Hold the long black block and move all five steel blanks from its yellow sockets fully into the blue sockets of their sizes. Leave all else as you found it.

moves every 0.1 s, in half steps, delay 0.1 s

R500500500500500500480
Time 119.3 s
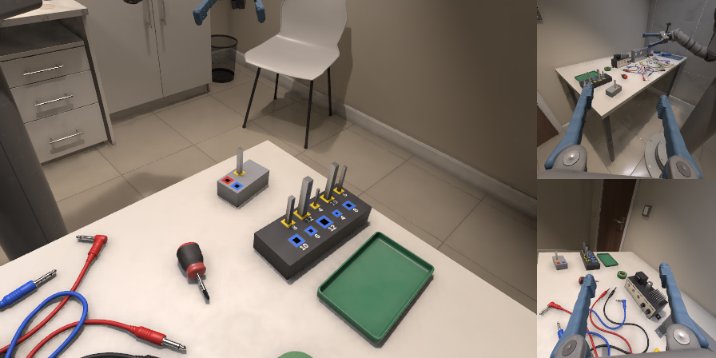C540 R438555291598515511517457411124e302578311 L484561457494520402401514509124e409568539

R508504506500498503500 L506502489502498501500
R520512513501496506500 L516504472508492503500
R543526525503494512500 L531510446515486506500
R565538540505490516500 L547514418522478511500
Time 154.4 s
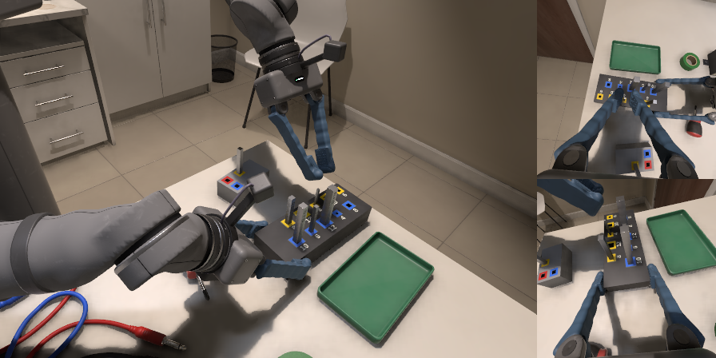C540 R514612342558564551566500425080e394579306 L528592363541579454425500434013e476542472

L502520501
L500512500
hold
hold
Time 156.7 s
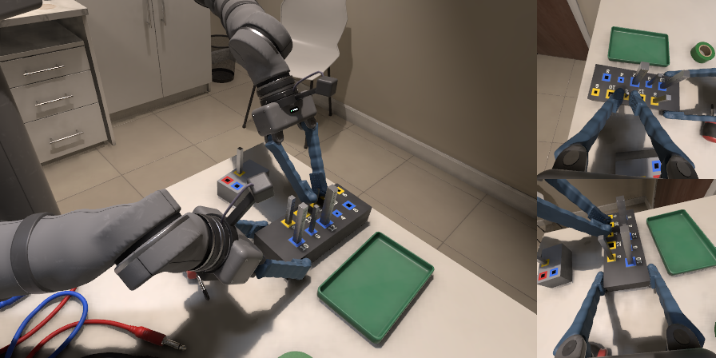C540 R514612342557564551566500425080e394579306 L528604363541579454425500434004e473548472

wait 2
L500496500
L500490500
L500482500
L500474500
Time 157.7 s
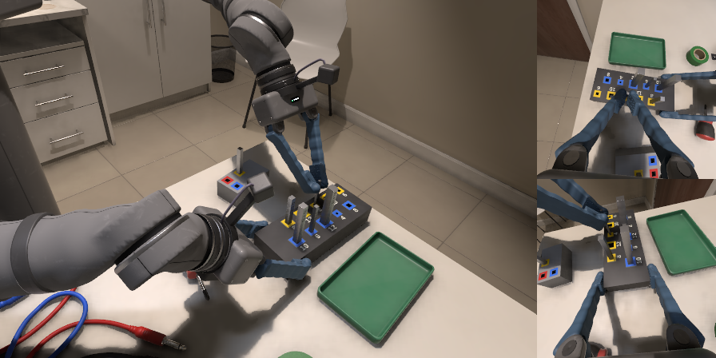C540 R514612342558564551566500425080e394579306 L528598363541579454425500434003e474545472

hold
hold
hold
hold
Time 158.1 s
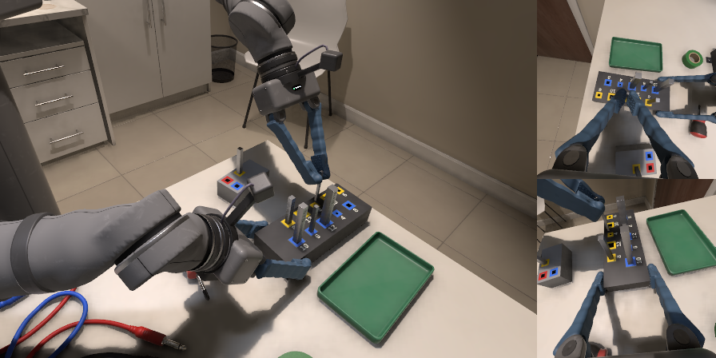C540 R514612342557564551566500425080e394579306 L528594363541579454425500434003e475543472

L504498501496500499500
L510498500490500500500
L516498499482500501500
L521500498476500502500
L521502498472500501500
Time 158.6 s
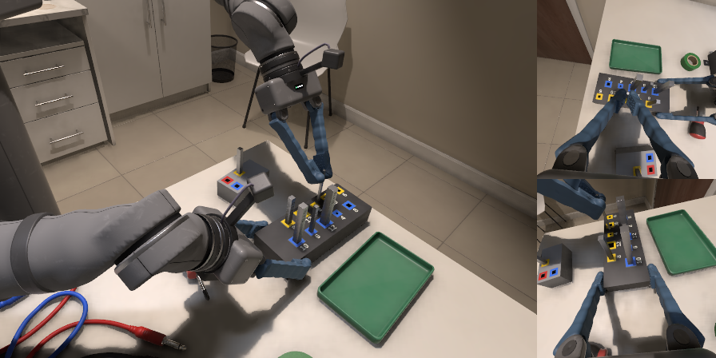C540 R514612342558564551566500425080e394579306 L530594363541577451425497434003e475544474

L524500498469500501500
L524500498469500501500
L527500498469500501500
L525502497472500501500
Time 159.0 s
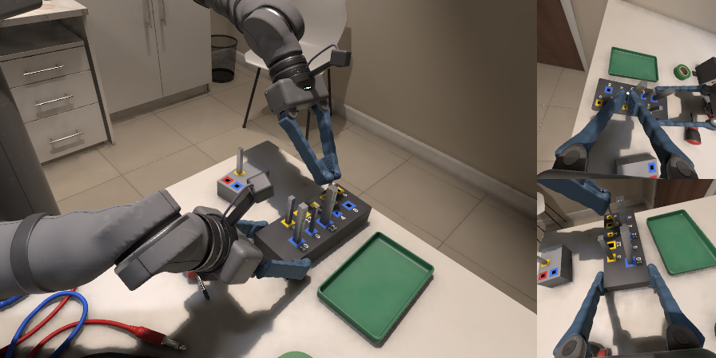C540 R514612342558564551566500425080e394579306 L533594363540569439425486435003e472551478

L524506498474500501500
L517512500480500500500
L510518500
L504518501
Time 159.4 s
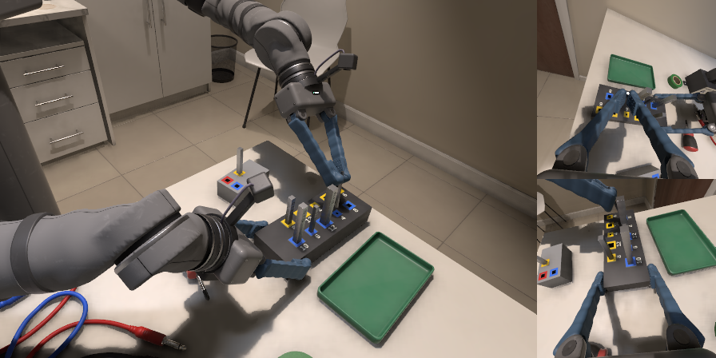C540 R514612342558564551566500425080e394579306 L537595362539560430425476438003e469556480

L500514500
L500510500
hold
hold
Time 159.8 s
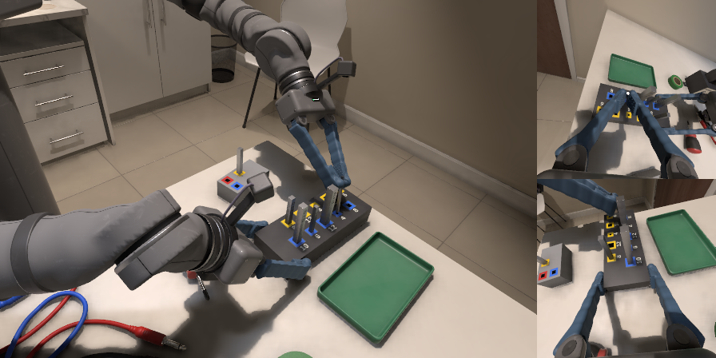C540 R514612342557564551566500425080e394579306 L537597363539558428425474439003e468558480

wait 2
L500500503
L499500504
hold
L499502504
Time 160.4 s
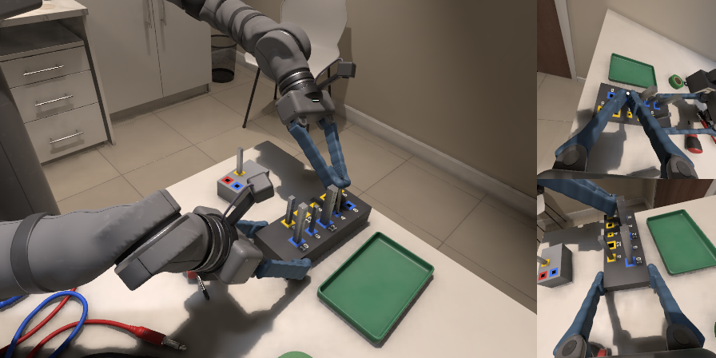C540 R514612342557564551566500425080e394579306 L537598363539558428425475439003e467558480

L499502504500498500500
hold
L500500500507498500500
L501500498513498500500
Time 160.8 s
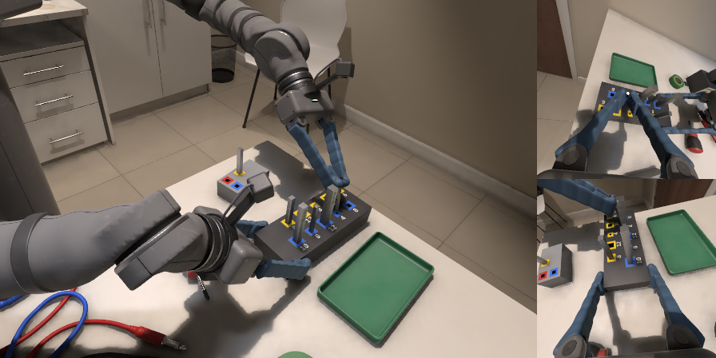C540 R514612342557564551566500425080e394579306 L537598364540558429426475438003e467558481

L499498494520498500500
L500498493526498499500
L499498492528500499500
L499498492531500499500
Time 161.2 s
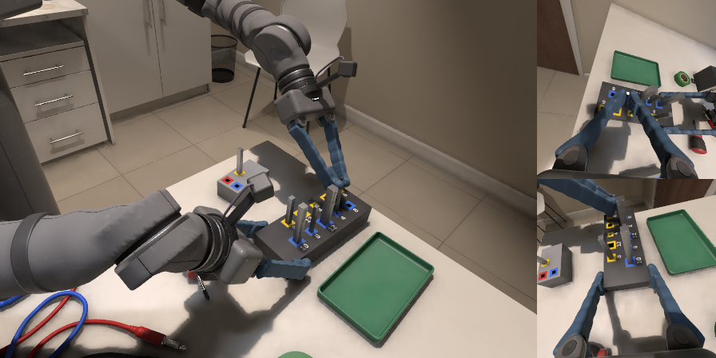C540 R514612342557564551566500425080e394579306 L537598363540565436426482435003e469555478

L499498492530500497500
L498500489530500497500
L500504487528500499500
L500504487526502499500
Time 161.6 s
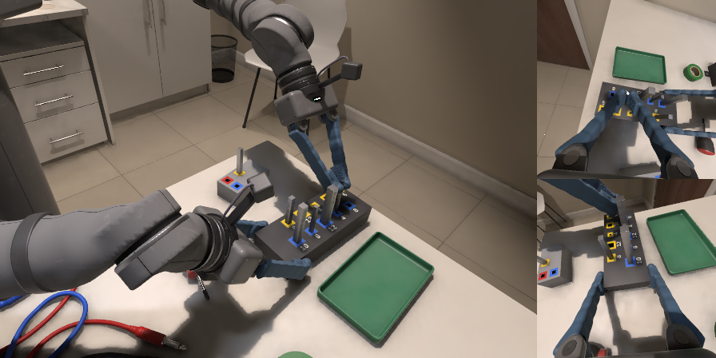C540 R514612342557564551566500425080e394579306 L537598361541574447426493433003e473549472

L502504491
hold
L501504498503500500500
hold
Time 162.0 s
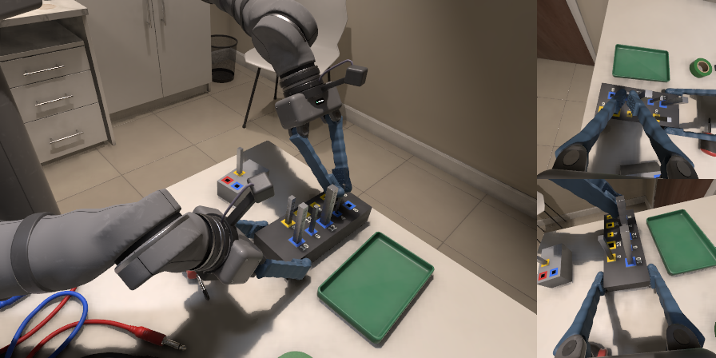C540 R514612342557564551566500425080e394579306 L537598360541579454425500433003e475544465

hold
L500498500
L500494500
L500492503490500500500
L499492504480500500500
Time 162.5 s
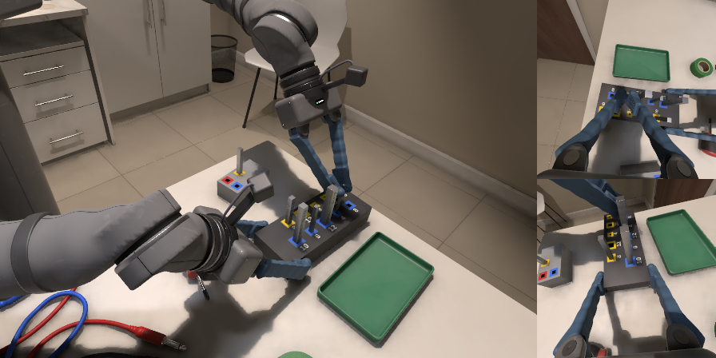C540 R514612342557564551566500425080e394579306 L537598360541579454426500433003e475544465

L500498507472500501500
L501500508469500501500
L502502507467502500500
L501502508467500500500
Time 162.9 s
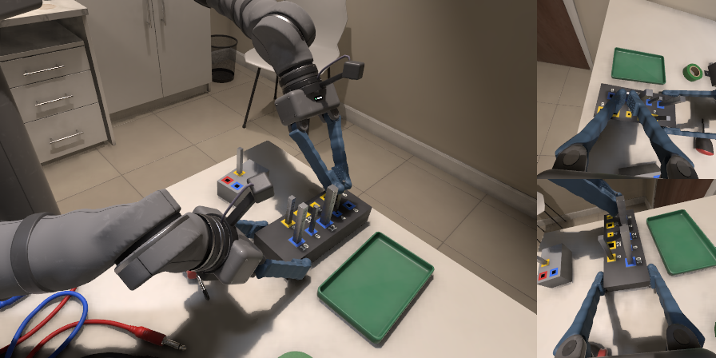C540 R514612342558564551566500425080e394579306 L537597360541573445426492434003e473548471

L501502508467500500500
L501502508472500501500
L502502507477500500500
L502502504483500500500
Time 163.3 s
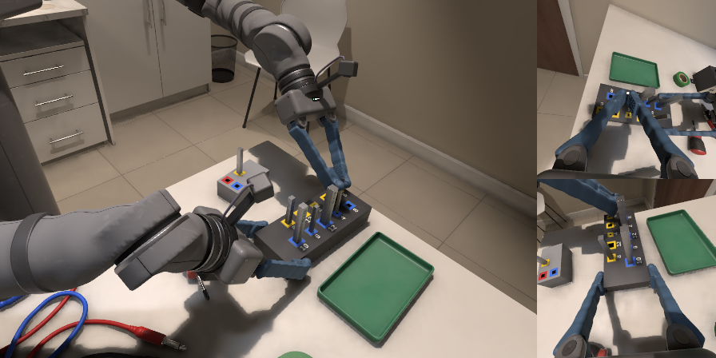C540 R514612342558564551566500425080e394579306 L537597362540562433426480436003e469556477

L502504501
L500506500493500500500
L500506500
hold
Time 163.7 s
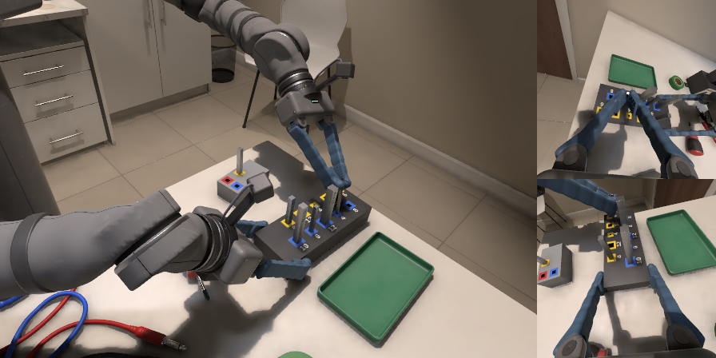C540 R514612342558564551566500425080e394579306 L538598362540557429426475438003e467559480

L500504500
hold
hold
hold
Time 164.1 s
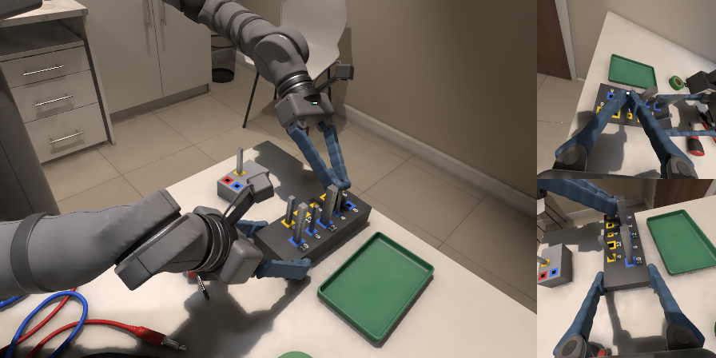C540 R514612342558564551566500425080e394579306 L538598362540556428426475438003e467559480

L499502502
L499502504
L498502506
L498502506
L499500504
L500500503502498501500
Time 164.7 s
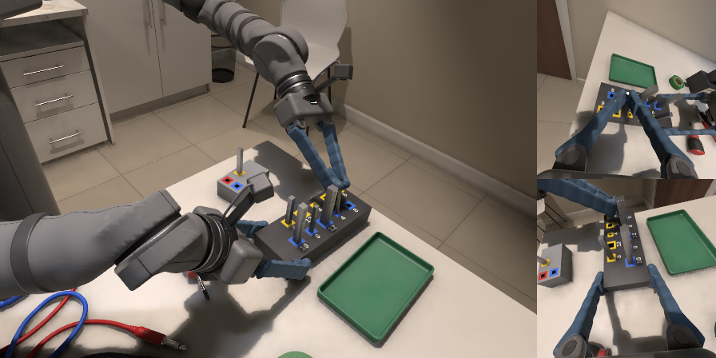C540 R514612342558564551566500425080e394579306 L537599363541556428426475438003e466560480

L502500501506498502500
L501500498513498500500
L501498496520498500500
L499498494526498499500
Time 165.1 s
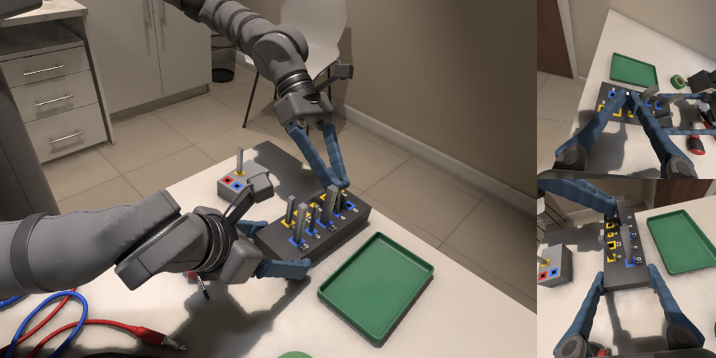C540 R514612342558564551566500425080e394579306 L537599363541559431426477437003e468558479

L499498492528498499500
L498498493530500497500
L499500492530500497500
L499500492530500497500
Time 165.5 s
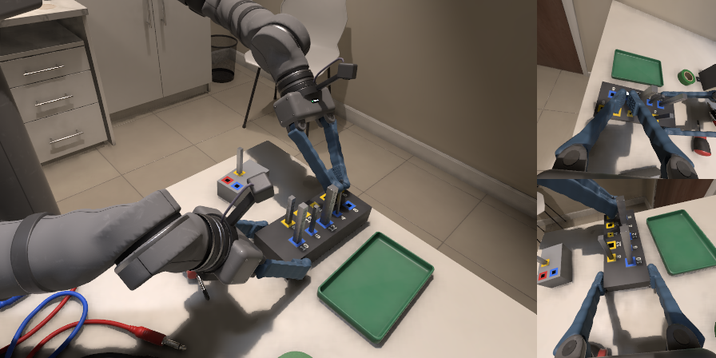C540 R514612342557564551566500425080e394579306 L537598362542568439427486434003e471553475

L501502488528502499500
L501504488526502499500
L500504490
hold
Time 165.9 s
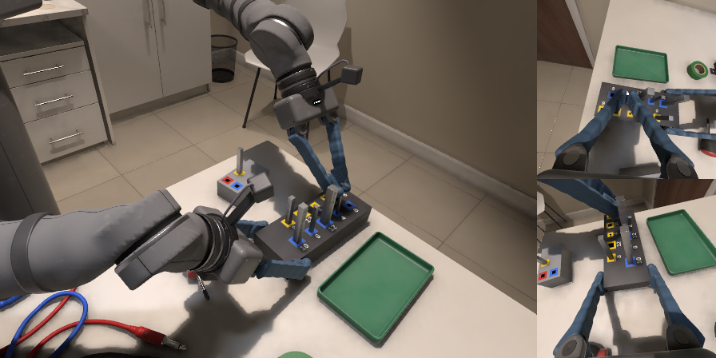C540 R514612342557564551566500425080e394579306 L537599360542576451426497433003e474547468

L501500498
hold
hold
L500506497500502500500
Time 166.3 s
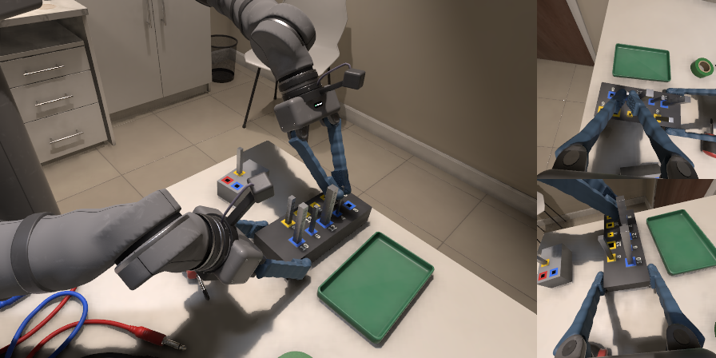C540 R514612342557564551566500425080e394579306 L537599360542578453426500433003e474546466

L501514496
L501522496
L500526497
L500522500
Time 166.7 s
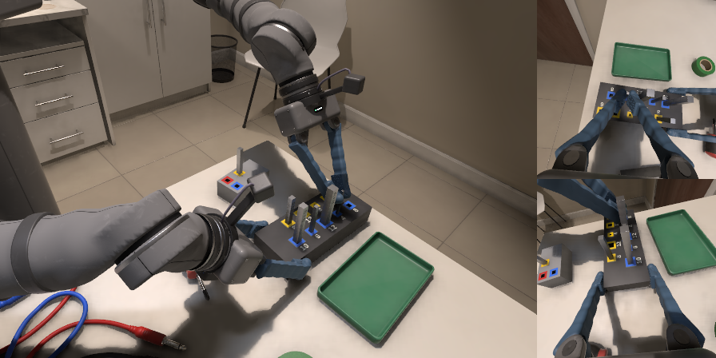C540 R514612342557564551566500425080e394579306 L537601359541578453425500434003e474546465

L500518500500500500510
L500512500500500500504
hold
hold
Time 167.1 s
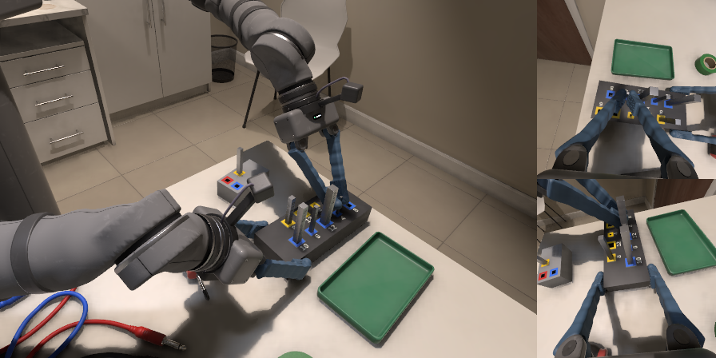C540 R514612342558564551566500425080e394579306 L537604359541578453425500434015e473548464

hold
hold
hold
L500500500
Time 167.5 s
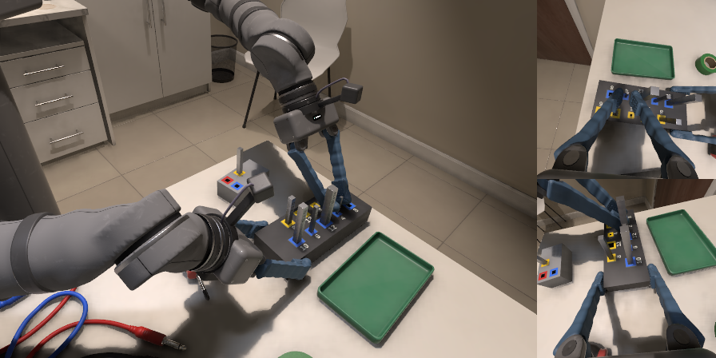C540 R514612342558564551566500425080e394579306 L537604359541578453425500434010e473548464

hold
hold
hold
L500490500
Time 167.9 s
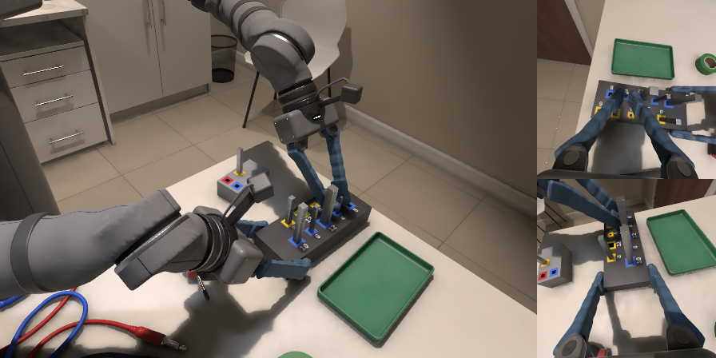C540 R514612342558564551566500425080e394579306 L537604359541578453425500434010e473548464

L500478500
L500458500
L500442500500500500507
L500418500
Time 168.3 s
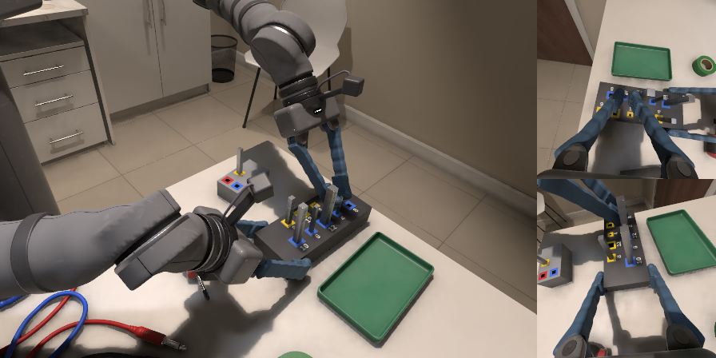C540 R514612342558564551566500425080e394579306 L537599359541578453425500434010e474546465

L492406497502500501500
L462422487508500506500
L428452476515500514500
L401480465520500517500
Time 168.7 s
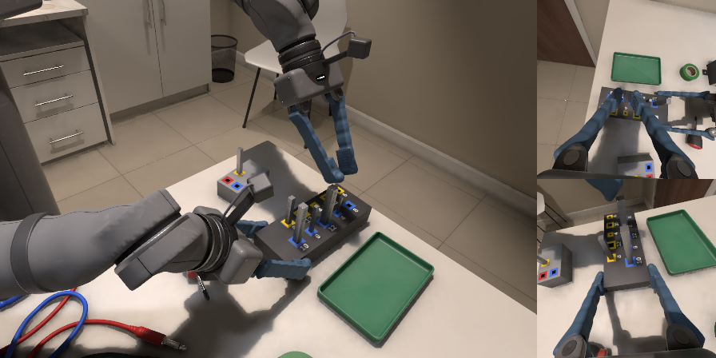C540 R514612342558564551566500425080e394579306 L533586358539580455425500434017e477538464

L394496465521500518500
L416514472519500514500
L445530483
L473534492508500506500
